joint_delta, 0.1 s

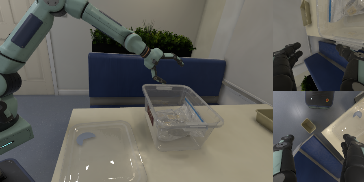R joints -36 31 3 67 -56 116 -90, 533 9 335, 0 0 -100, 0 100 0, 152, tips 0 -92 177, 15 90 178, -15 90 178. L joints 42 15 -5 89 -14 5 -2, 578 828 239, 63 56 -53, -39 -35 -85, 113, tips 0 68 176, 15 -67 178, -15 -67 178. Torso joints 338. Camera 837 39 500, -46 77 -44, 83 55 10

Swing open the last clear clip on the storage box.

R500502500497499502498500 L460486481477415548568500t500500500i500500500m500500500
